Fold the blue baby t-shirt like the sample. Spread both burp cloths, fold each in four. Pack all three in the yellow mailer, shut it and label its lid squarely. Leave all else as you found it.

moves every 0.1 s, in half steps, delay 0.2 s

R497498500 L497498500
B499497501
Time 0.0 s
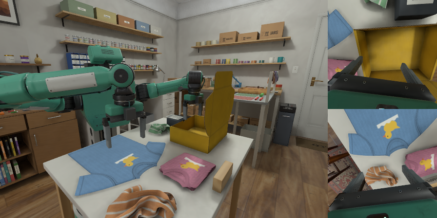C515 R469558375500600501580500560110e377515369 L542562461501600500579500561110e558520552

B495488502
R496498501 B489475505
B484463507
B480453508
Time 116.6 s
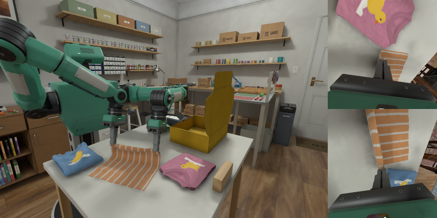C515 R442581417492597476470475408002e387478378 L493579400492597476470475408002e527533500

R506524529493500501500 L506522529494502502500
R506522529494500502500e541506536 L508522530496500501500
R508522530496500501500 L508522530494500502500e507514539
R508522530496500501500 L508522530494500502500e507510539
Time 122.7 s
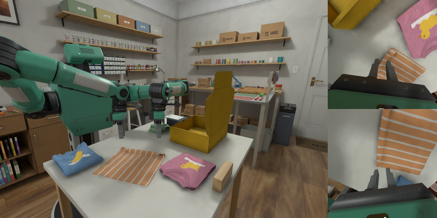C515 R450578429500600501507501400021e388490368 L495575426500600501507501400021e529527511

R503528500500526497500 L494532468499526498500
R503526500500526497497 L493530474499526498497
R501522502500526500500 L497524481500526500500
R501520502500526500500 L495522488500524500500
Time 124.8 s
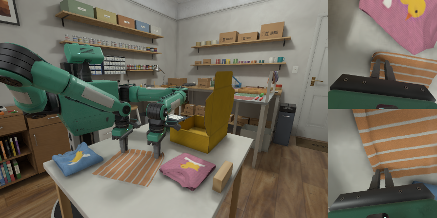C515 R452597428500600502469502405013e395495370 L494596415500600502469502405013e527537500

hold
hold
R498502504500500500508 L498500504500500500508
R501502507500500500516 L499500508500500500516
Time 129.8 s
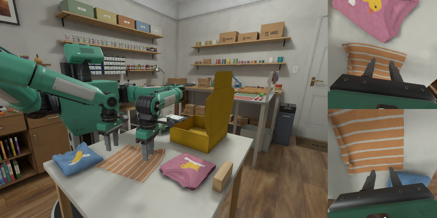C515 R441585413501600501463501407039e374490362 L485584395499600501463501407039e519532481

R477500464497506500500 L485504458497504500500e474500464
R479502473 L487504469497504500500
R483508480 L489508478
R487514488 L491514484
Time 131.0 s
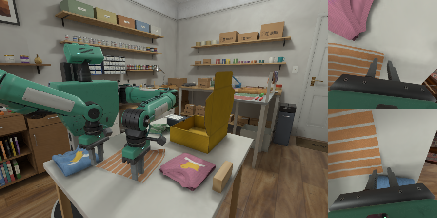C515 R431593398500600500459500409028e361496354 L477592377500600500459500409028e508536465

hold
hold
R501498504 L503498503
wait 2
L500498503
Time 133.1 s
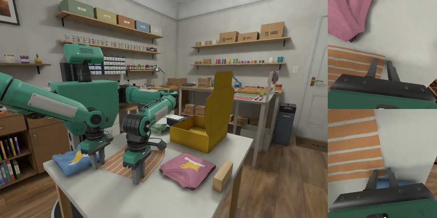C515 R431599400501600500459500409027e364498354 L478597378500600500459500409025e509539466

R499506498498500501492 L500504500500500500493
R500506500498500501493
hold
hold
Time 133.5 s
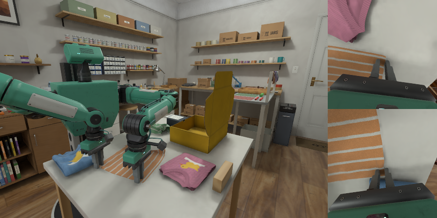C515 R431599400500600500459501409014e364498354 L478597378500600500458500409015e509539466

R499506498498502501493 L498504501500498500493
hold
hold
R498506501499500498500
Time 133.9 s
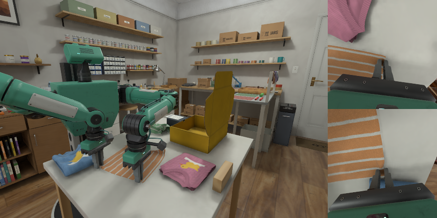C515 R431599400500600500458500409007e364498354 L478597378501600500459500409007e509539465

L498504501500502503495
R499506498500500500495
L500504503500500500500
hold
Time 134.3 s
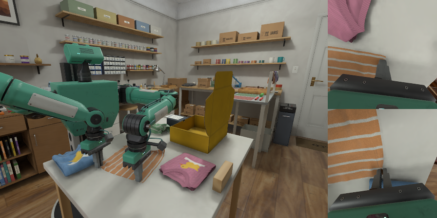C515 R431599400500600500458500409001e364498354 L478597378500600500458499409000e509539465

hold
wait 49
L501494502
L500484503500500500512e499486498
L502484506
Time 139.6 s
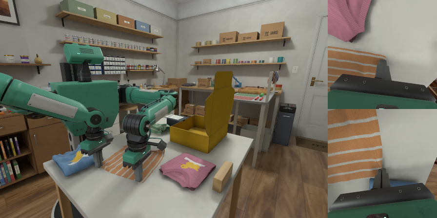C515 R431599400500600501458501409001e364498354 L478597378500600499459500409000e509539466

L505490509500500500511
L506498510
L506500510
L504504507
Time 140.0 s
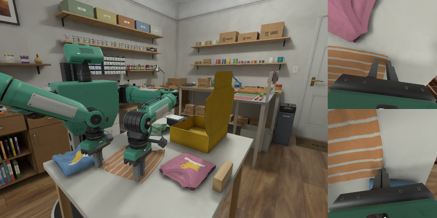C515 R431599400500600500458501409001e364498354 L478595379500600499459500409023e509537467

L501508504
L498512501
L498512501
hold
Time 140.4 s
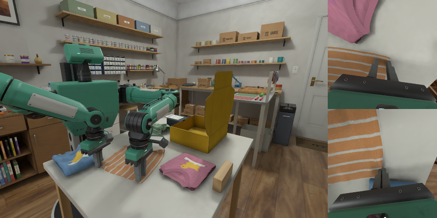C515 R431599400500600500458501409001e364498354 L479596380500600500459500409023e510537468

hold
L501502502500500500494
hold
hold
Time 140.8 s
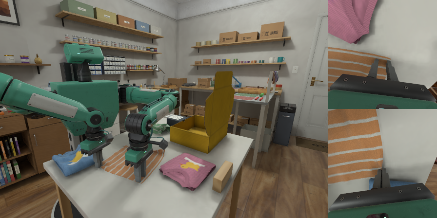C515 R431599400500600500458501409001e364498354 L479597380500600500459500409021e510538468

hold
L498502501500500500494
hold
hold
hold
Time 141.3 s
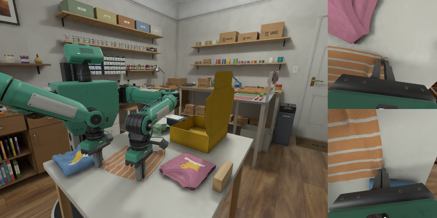C515 R431599400500600500458501409001e364498354 L479597380500600500459500409011e510538468

L500502503500500500497
L500502503501500502497
L500502500501500502497
L500502500500500500500
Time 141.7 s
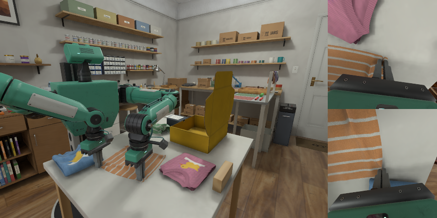C515 R431599400500600500458501409001e364498354 L479597380500600499459500409006e510538468

L498502501500500500506
L500502503
L500502503500500500495
hold
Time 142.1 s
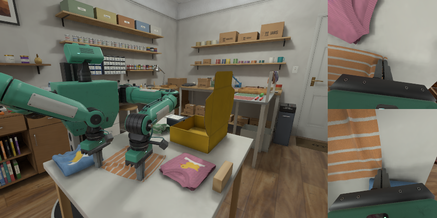C515 R431599400500600500458501409001e364498354 L479597380500600500459500409005e510538467

hold
hold
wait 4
R501488507 L502486506
R503470513 L505468512
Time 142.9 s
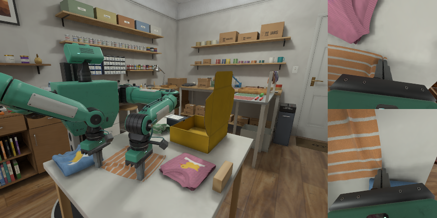C515 R431599400500600500458501409001e364498354 L479597380500600500459500409002e510538468

R507450518 L507448518
R507440520 L506440522
R508434525 L508434522e509466516
R509434526 L510432523e510462521
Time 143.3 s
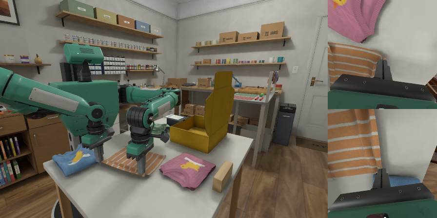C515 R432594402500600500458500409001e364495355 L480591381500600500459500409002e512536469

R509432526 L511432525
R511432528e503466521 L511434528
R512436529 L511438528
R512442529 L512442529
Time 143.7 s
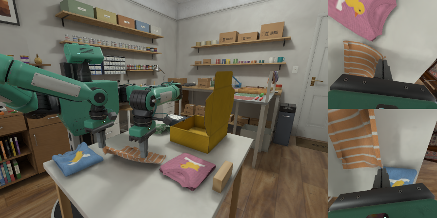C515 R434578407500600500458500409001e363489359 L483576387500600500459500409002e514528474

R512448532500498500500 L515446532500498500500
R515452535500496500500 L515450535
R516452539500496500500 L518452542500496500500
R518452545500496500500 L521452548500496500500e516476539
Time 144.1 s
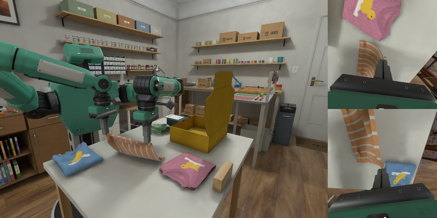C515 R437566413500600500459500409001e364482363 L486564393500600499459500409002e517522479

R519452550500496500500 L522452553500496500500e517476547
R521454551500496500500 L523450554500496500500e515478545
R522454553500496500500 L524452556501496502500e516484549
R523454554500496500500 L527454559
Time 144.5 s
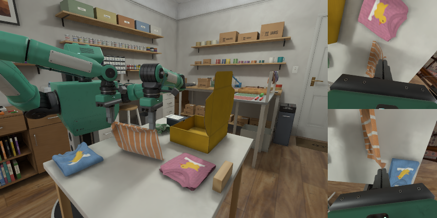C515 R441556422500600500462500408001e368477369 L490554403500600499462499408002e520517488

R520458554500496500500 L524458558502496499500
R521460551500496500500 L524458556e509472553
R519462550 L522460553500496500500e504462557
R517466547500496500500 L521464551500496500500e504472550
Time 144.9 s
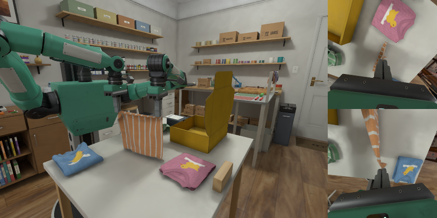C515 R447547433500600500464500407001e375473376 L496545415500600500465500407002e524514499

R514470541 L518468545500496500500e504486541
R515472535500496500500 L518472540500496500500e503490534
R509478529500496500500 L512478532500496500500e499484530
R507482523502496499500 L508480525502496499500e495476525
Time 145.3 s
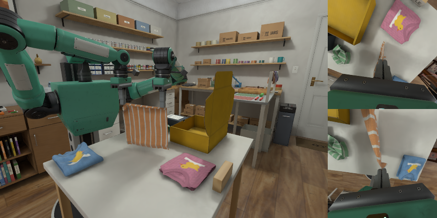C515 R451540443500600499467499406001e381469383 L500538425500600499467499406002e525508511

R501490513 L503486513e495480515
R497496503
L499500498500500500500
hold
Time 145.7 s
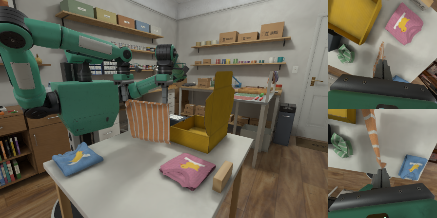C515 R452537447500600500469500405001e383468386 L503535430500600500469500405002e524504517

hold
hold
L494496500
R497498500
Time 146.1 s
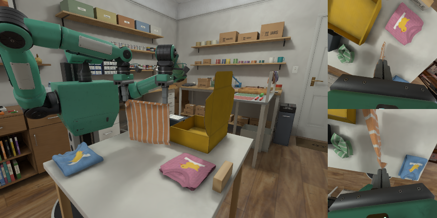C515 R452537446500600500469500405001e383468386 L503535430500600500469500405002e524504517

hold
hold
hold
hold
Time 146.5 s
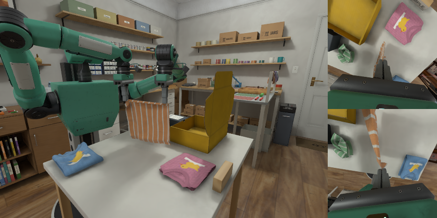C515 R452537446500600500469500405001e383468386 L502535430500600500469500405002e524504517

hold
hold
hold
hold
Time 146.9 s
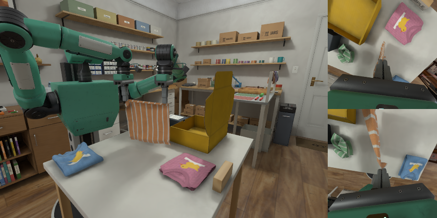C515 R452537446500600500469500405001e383468386 L502535430500600500469500405002e524504517

hold
hold
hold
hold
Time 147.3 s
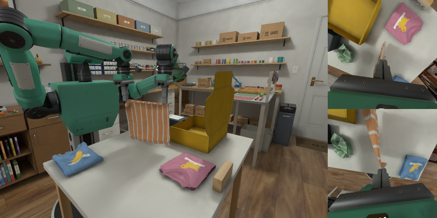C515 R452537446500600500469500405001e383468386 L502535430500600500469500405002e524504517

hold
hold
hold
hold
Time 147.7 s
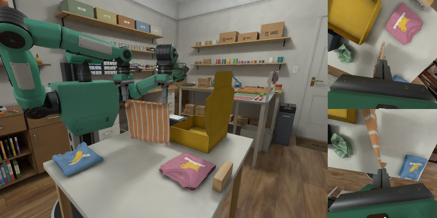C515 R452537446500600500469500405001e383468386 L502535430500600500469500405002e524504517

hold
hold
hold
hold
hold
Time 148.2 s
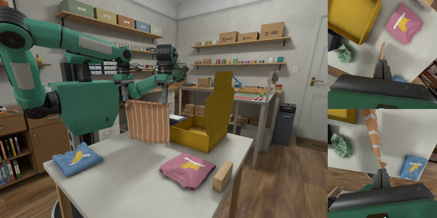C515 R452537446500600500469500405001e383468386 L502535430500600500469500405002e524504517

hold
R497500500 L496500498
R496508498 L495508497
R496518495 L496518495
R495524491e502504496 L496524493
R494528490 L495528491
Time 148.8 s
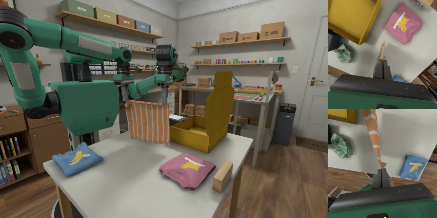C515 R452537446500600500469500405001e383468386 L502536429500600500469500405002e524504516

R491528487 L491528487
R490530482 L490528482
R489530475 L489530475
R488530471 L488532471
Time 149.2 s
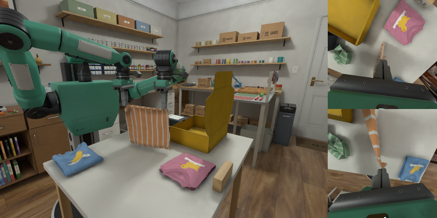C515 R452543444500600500469500405001e383469385 L502541427500600500469500405002e525507515

R485530465 L485530468
R484530463 L484530463e494506466
R486532462 L486532462
R486532462 L486532462
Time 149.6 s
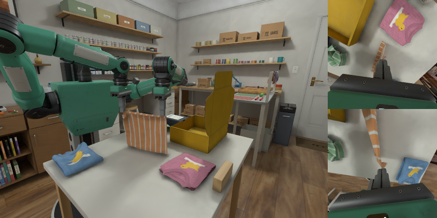C515 R450549439500600500469500405001e381472380 L500548422500600500469500405002e525509509

R486532462 L484532463
R486532462 L485532465
R485534465 L485534465
R487536466 L487536466
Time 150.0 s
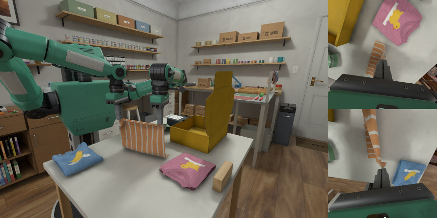C515 R447556431500600500469500405001e378476374 L497555414500600500469500405002e523511502

R487536466 L487536466
R487538466 L487536466e491514465
R487538466 L487538466e490516464
R485538465498500501500 L487538466e488518462
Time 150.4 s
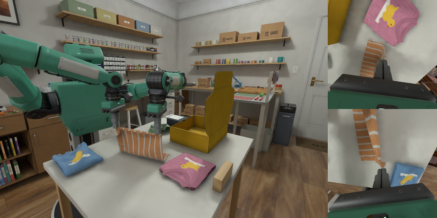C515 R445565423500600500469500405001e375481369 L494563406500600500469500405002e522515494

R485538465 L487538466e488520465
R488536465 L487538466
R487536466 L488536468
R488536468e488518484 L488536468
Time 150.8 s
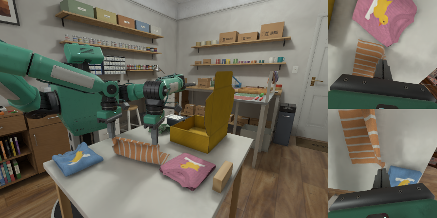C515 R442574415500600500469500405001e372485364 L492572398500600500469500405002e520518487

R488534468 L487534469
R489532469 L488532471
R488530471 L489530472
R489528472 L491528474
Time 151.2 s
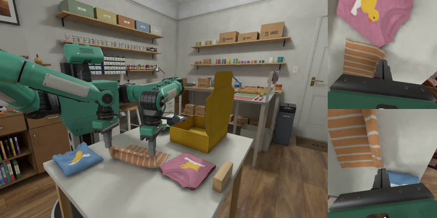C515 R440582408500600500469500405001e369489361 L489580391500600500469500405002e517522480

R489524472 L491524474
R491522474 L491522474
R491522474 L489522475e481510469
R491522474 L491522474
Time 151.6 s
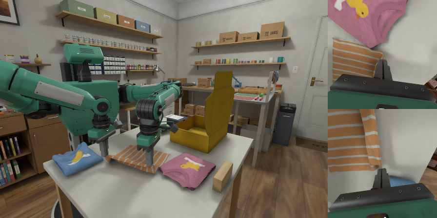C515 R438588402500600500469500405001e366493357 L487586385500600500469500405002e514526474

R492520475 L489520475
R490520477 L490520477
R492518478 L493516480
R493514482 L493514482
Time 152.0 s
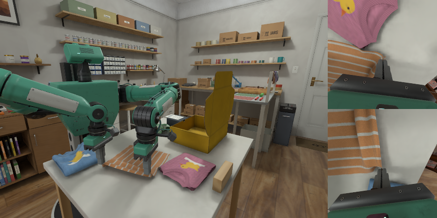C515 R436592396500600500469500405001e363497355 L486590380500600500469500405002e510529468

R494510487 L494512487
R495508488 L496508490
L499502496
L497500500
